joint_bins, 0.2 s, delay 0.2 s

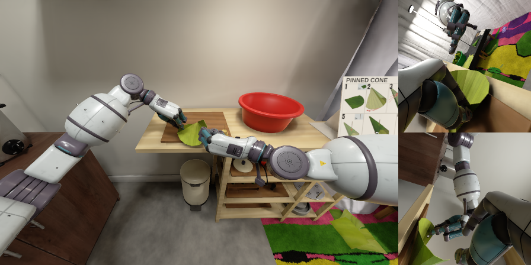R joints 130 63 -111 136 -48 -25 56, 668 -38 120, 94 32 -14, -27 93 26, 16, tips 21 33 153, 23 83 155, 9 55 93. L joints 94 36 -40 91 104 -82 -78, 793 89 63, 30 -36 -89, 43 88 -21, 0, tips 22 -48 153, 25 -66 155, 9 -55 83. Torso joints 278. Base. Head 0 36. Camera 266 0 403, 81 0 -58, 0 -100 0

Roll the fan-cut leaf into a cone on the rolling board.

124 131 137 122 107 152 126 34 128 128 128 128 128 128 128 128 128 128 128 128 128 128 128 128 0 128 128 128 128 128 128 128 128 128 128 128 128 128 128 128
